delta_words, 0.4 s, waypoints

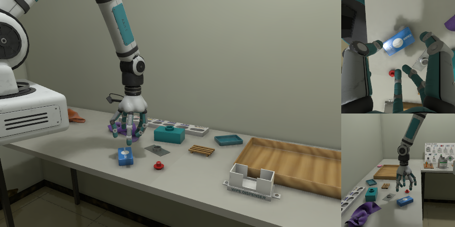R -144 337 909, -4 100 1, 96 4 28, 52, tips 0 -65 147, 80 -26 147, 11 15 147, -11 15 147, -80 -26 147. Camera 453, 0 28 96, 100 1 0

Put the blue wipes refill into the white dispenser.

R left 16 down 53 away 22 tipnear 1 cw 4 tipright 3 close 1t500500500i500500500m500500500r500500500l500500500
